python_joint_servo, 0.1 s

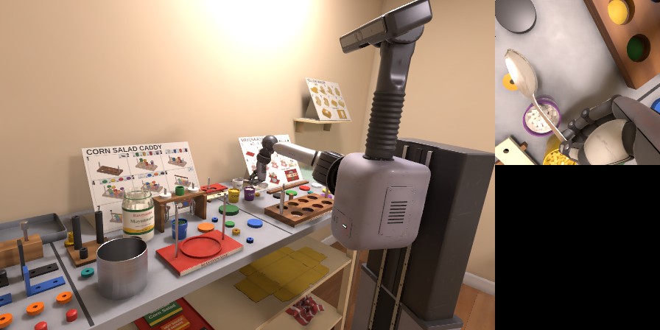R joints 107 131 88 99 82 85 23, 200 -625 955, 54 -59 -60, -27 56 -78, 0, tips 13 31 104, 19 43 104, 5 42 104, -9 36 47. Torso joints 757. Base. Camera 498 565 1317, -22 -95 -23, -98 21 6
arm.servo_j([1.866, 2.283, 1.538, 1.733, 1.435, 1.488, 0.396])
arm.gripper.move(0.000)
arm.move_thumb(0.013, 0.031, 0.104)
arm.move_index(0.019, 0.043, 0.104)
arm.move_middle(0.005, 0.042, 0.104)
arm.move_ring(-0.009, 0.036, 0.047)
torso.move(0.757)
base.move(0.000, 0.000, 0.000)

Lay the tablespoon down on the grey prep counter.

arm.servo_j([1.772, 2.271, 1.499, 1.823, 1.379, 1.548, 0.394])
arm.move_thumb(0.014, 0.042, 0.100)
arm.move_index(0.018, 0.036, 0.101)
arm.move_middle(0.005, 0.039, 0.103)
base.move(0.000, 0.000, 0.001)
